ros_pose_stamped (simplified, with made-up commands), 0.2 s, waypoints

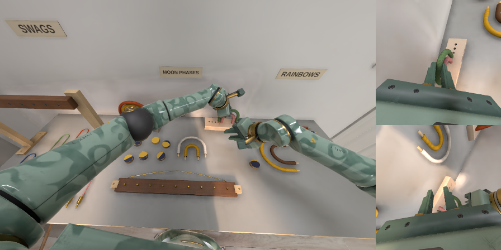R 519 -117 121, 45 47 -75, 37 67 64, 26. L 674 -123 131, 52 -47 -71, -85 -15 -51, 14. Base. Camera 161 12 551, 67 10 -74, 15 -99 0
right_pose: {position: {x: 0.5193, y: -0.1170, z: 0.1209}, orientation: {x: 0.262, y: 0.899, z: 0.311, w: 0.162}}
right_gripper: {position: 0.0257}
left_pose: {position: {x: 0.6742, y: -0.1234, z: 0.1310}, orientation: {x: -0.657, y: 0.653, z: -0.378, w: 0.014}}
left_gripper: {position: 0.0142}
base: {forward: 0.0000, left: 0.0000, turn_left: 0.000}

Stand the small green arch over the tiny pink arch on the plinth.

right_pose: {position: {x: 0.5193, y: -0.1170, z: 0.1210}, orientation: {x: 0.262, y: 0.899, z: 0.311, w: 0.162}}
left_pose: {position: {x: 0.6737, y: -0.1235, z: 0.1261}, orientation: {x: -0.657, y: 0.653, z: -0.378, w: 0.015}}
left_gripper: {position: 0.0000}
base: {forward: 0.0000, left: 0.0001, turn_left: 0.000}
